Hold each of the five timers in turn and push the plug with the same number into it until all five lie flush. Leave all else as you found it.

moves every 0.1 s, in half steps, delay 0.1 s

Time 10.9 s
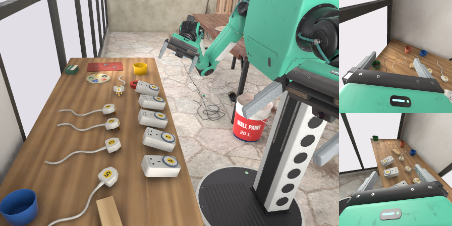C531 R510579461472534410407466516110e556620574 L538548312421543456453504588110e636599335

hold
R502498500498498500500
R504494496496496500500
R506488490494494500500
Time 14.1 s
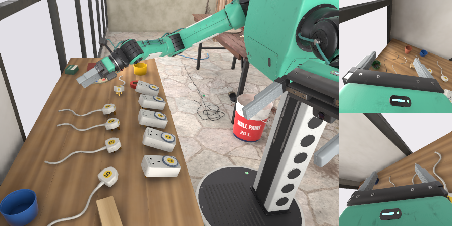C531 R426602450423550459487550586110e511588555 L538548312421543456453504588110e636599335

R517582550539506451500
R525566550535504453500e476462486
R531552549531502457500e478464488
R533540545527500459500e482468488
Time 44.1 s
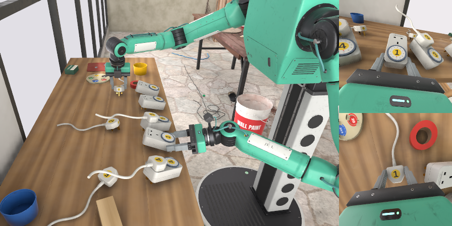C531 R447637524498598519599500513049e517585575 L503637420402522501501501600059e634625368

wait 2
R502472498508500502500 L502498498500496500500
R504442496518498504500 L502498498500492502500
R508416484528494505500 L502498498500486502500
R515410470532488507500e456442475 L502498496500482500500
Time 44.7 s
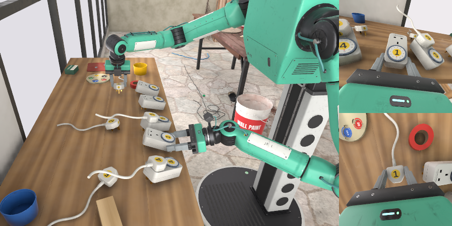C531 R447632524496597525599500513049e515583574 L503637420402522498499501600059e635626370

R521420448528480509500e452422479 L502498496500480500500
R527440435520472508500e456418481 L502498496500482500500
R531462423512466506500e462424477 L502498498500486500500
R534476419508464506500e467432471 L502498498500490500500
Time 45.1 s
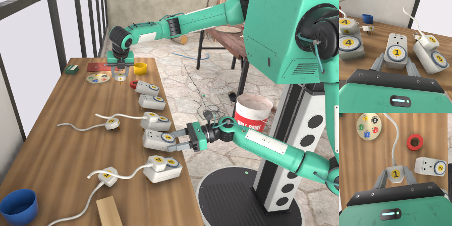C531 R451617514486590542596503528049e506569570 L503637420404522485485501599059e636629379

R536484417506464506500e475456466 L502498498500494502500
R536486415504462506500e481482460
R536486415502462506500e485494458
R536486415504462506500 L502498502500500500500
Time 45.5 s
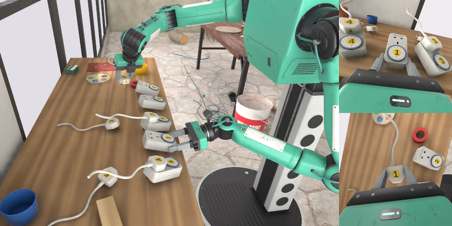C531 R458613497470587540585505553049e501559563 L503637419404522481480501598059e636630383

R536486415504462506500
R538488415504464506500
R538488415504464508500
R536488415504462508500
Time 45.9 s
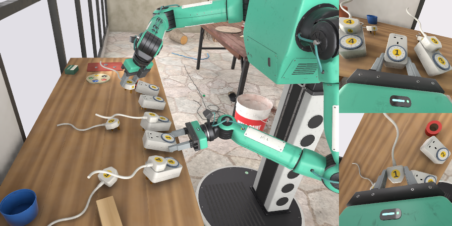C531 R465610479457584532567507574049e498558553 L503637419404522481480501598059e636630383

R536486415504462506500
R538486415506462506500
R538486413506462506500
R538486415504462506500
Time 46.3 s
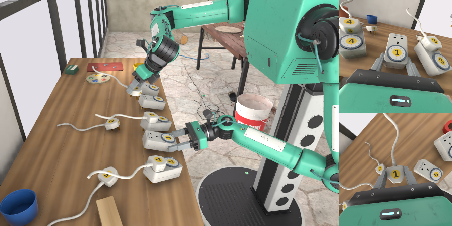C531 R472608460445581521544507590049e496557541 L503637419404522481480501598059e636630383

R538486415504462508500
R538488415504462508500e497480440
R538488413504462508500
R538488413504464506500
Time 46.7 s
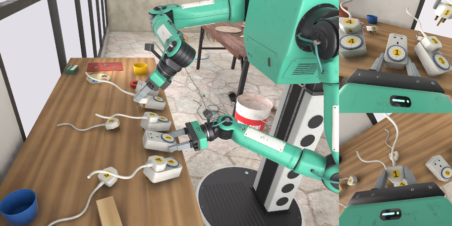C531 R480606442437578507517505598049e495554528 L503637419404522481480501598059e636630383

R540496415504464506500
R540506417504464506500
R535532435504470506500
R529556457502480504500
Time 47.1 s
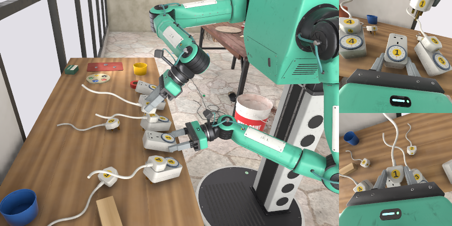C531 R488605423434575492491502600049e496551515 L503637419404522481480501598059e636630383

R518558480500490502500
R510544494
R504522502
hold
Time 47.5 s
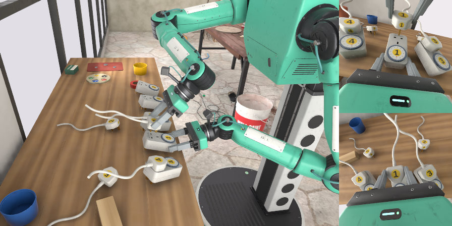C531 R492616417434574487481501598049e498557510 L503637419404522481480501598059e636630383

hold
hold
hold
R500498504
R500498506
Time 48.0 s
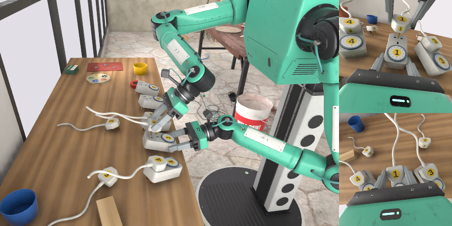C531 R492617417434574487481501598049e498557510 L503637419404522481481501598059e636630383

hold
hold
hold
R510502504502498500500
R516508504502496498500
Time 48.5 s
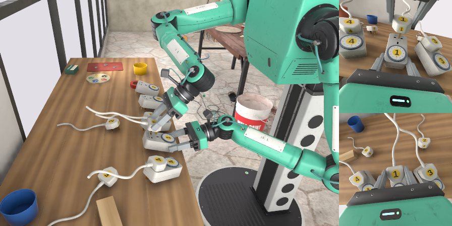C531 R492617418434574487481501598049e498557511 L503637419404522481480501598059e636630383

R514506504
hold
R500502502
R498508500
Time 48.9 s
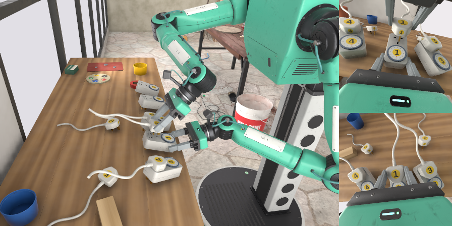C531 R494619418435574486479500598049e498558511 L503637419404522481480501598059e636630383

R498512500
R496514502
R496518502
R494522502
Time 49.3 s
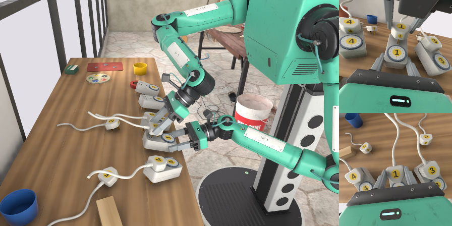C531 R493622418435575486480500598049e499559511 L503637419404522481481501598059e636630383

R492524500 L502498502
R492526500
R490530500
R490530500
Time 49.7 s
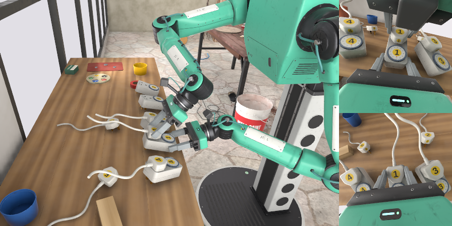C531 R492625418434574486480500598049e499561510 L503637419404522481480501598059e636630383

R490532500
R490530500
L502498502
R492528502
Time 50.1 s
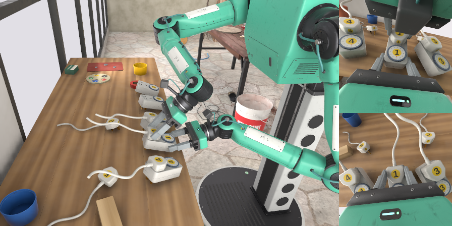C531 R492626417433573486480500598049e500562510 L503637419405522480480501598059e636630383

R496518502
R500506502
R502498502
R504494502
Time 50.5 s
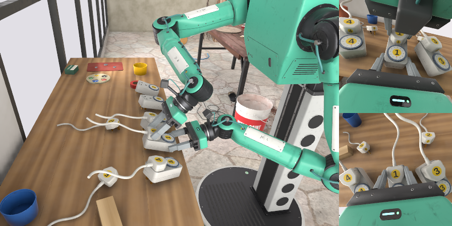C531 R492626418433573486480500598049e500562510 L503637419405522480480501598059e636631383

R504492502
hold
hold
hold
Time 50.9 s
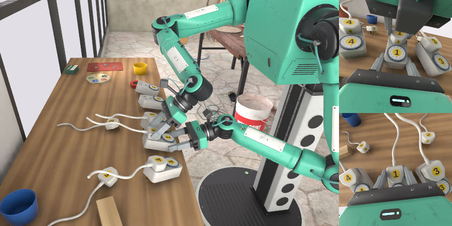C531 R492626418434574486480500598049e499562510 L503637419404522481480501598059e636630383

R502498502500500500500
hold
hold
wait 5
R502498502500500500518 L502498502500500500523
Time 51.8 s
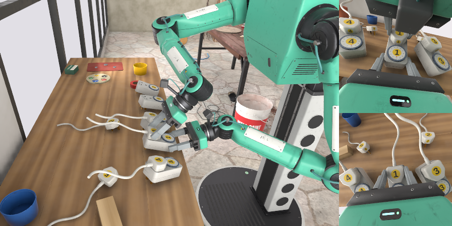C531 R492626418434574486480500598049e499562510 L503637419404522481480501598059e636630383

hold
hold
hold
hold
R502480506 L514486504
